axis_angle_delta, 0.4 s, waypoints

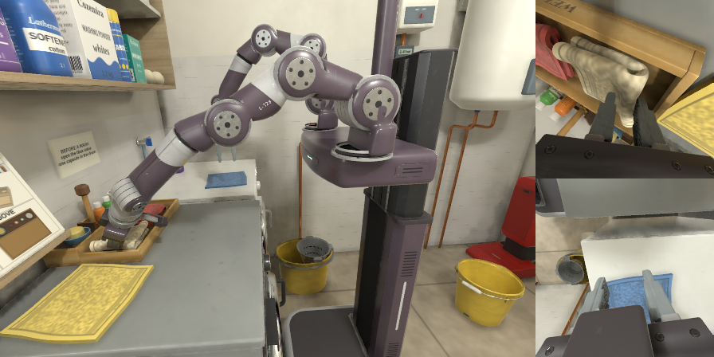R 431 -275 161, 0 0 -100, 99 14 0, 48. L 702 120 49, 55 -39 -74, 8 91 -42, 26. Base. Camera 289 707 416, -2 -94 -34, -100 4 -4

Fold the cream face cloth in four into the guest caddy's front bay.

right position: 0.0 0.0 0.0
left position: -1.8 0.8 4.9; rotation: 0.96 -0.09 0.26 2.2; gripper: 3.4
base: 0.0 0.0 0.0
